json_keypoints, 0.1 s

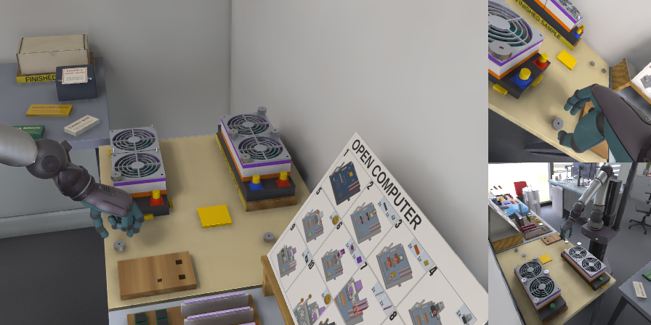R 412 -26 52, 0 0 -100, 99 -16 0, 37, tips 14 21 124, 24 72 125, 6 72 125, -10 40 66, -21 39 60. Base. Camera 245 -1001 848, 36 76 -54, 91 -41 2
{"arm": {"points": [412.2, -25.4, 172.1, 384.4, -20.9, 52.1, 440.2, -30.2, 52.1], "thumb": [14.3, 20.8, 124.1], "index": [23.7, 72.5, 125.2], "middle": [6.3, 72.2, 125.2], "ring": [-9.9, 39.9, 65.6], "little": [-21.5, 38.8, 59.6]}, "base": [0.0, 0.0, 0.000]}

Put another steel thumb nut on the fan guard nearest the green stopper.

{"arm": {"points": [412.5, -25.1, 169.8, 384.9, -20.7, 49.9, 439.8, -29.9, 49.8], "thumb": [14.9, 22.3, 124.1], "index": [23.2, 72.3, 125.2], "middle": [6.3, 71.7, 125.2], "ring": [-10.0, 40.3, 65.5], "little": [-20.7, 39.0, 59.5]}, "base": [-0.1, 0.0, 0.000]}
